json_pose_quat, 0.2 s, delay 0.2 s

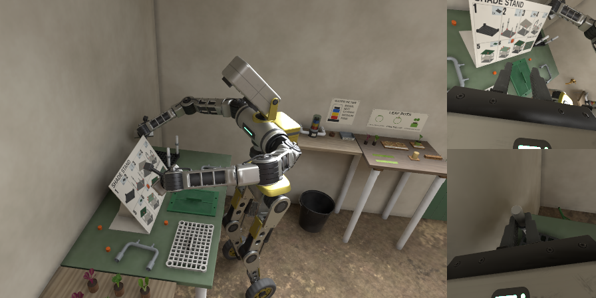R 492 -603 119, -9 -78 -61, -99 12 -1, 14. L 545 138 359, 0 -81 -58, -84 -31 45, 34. Base. Camera 728 999 1073, -37 -75 -55, -91 41 6
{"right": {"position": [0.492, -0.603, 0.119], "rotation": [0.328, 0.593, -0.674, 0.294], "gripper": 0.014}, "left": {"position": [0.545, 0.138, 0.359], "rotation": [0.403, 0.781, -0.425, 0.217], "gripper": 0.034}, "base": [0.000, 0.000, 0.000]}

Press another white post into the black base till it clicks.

{"right": {"gripper": 0.034}, "left": {"position": [0.547, 0.136, 0.359], "rotation": [0.403, 0.782, -0.424, 0.216]}}
